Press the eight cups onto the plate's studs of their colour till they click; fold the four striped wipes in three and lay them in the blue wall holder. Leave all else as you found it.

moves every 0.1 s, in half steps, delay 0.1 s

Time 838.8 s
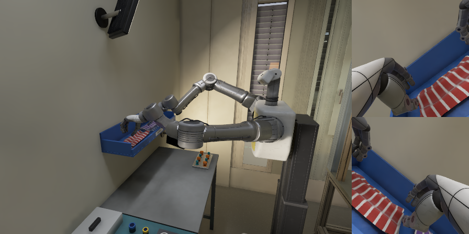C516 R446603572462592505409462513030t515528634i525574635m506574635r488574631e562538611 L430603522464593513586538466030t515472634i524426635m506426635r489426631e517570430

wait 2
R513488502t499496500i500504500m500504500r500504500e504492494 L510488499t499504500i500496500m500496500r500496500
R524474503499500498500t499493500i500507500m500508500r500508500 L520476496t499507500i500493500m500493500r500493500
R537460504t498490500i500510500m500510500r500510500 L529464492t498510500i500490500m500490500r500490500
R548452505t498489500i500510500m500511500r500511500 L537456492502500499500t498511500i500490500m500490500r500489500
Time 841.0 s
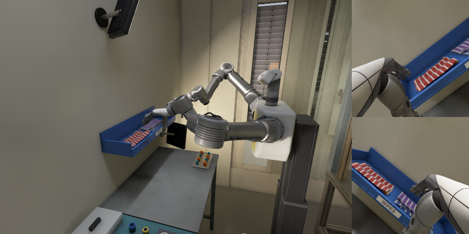C516 R497591587465593505407464513104t509490633i525612635m507613635r488613632e599520639 L472591510468594514587535465104t509510633i525388635m507387636r488387632e533559407

R558500523499500498500 L550498485497502499500
R551500519 L543500490
R539500515 L533498491
R528500510 L523498494499500498500
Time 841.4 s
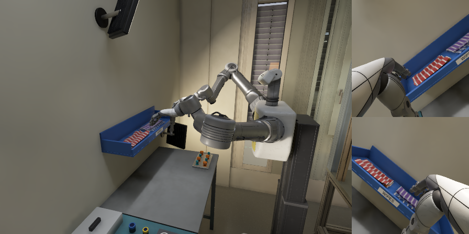C516 R509591591465594505407465513104t509490633i525612635m507613635r488613632e609521646 L482591507468594514586535464104t509510633i525388635m507387636r488387632e537557402

L513498496
R506498500
R502498499499500498500
hold
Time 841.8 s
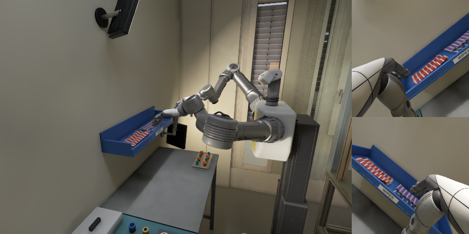C516 R512591592466594505407465513104t509490633i525612635m507613635r488613632e612521648 L485591506468594513587534464104t509510633i525388635m507387636r488387632e538557401

hold
hold
hold
hold
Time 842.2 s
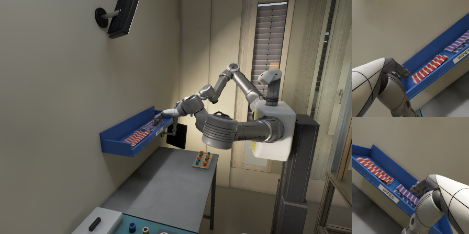C516 R512591592467594504407466513104t509490633i525612635m507613635r488613632e612521648 L485591506469594513587534463104t509510633i525388635m507387636r488387632e538557401

hold
hold
hold
hold
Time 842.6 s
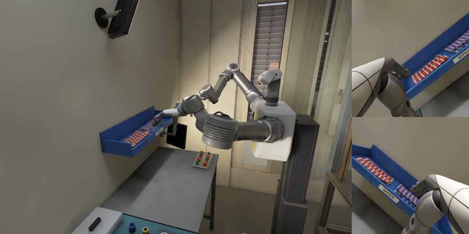C516 R512591592467594504407466513104t509490633i525612635m507613635r488613632e612521648 L485591506469594513587534464104t509510633i525388635m507387636r488387632e538557401

hold
hold
hold
hold
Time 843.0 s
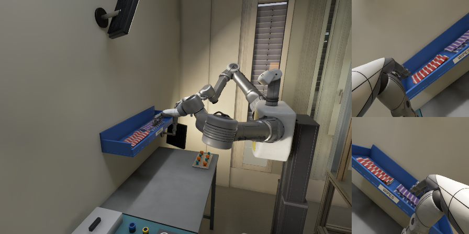C516 R512591592467594504407466513104t509490633i525612635m507613635r488613632e612521648 L485591506469594513587534464104t509510633i525388635m507387636r488387632e538557401

done
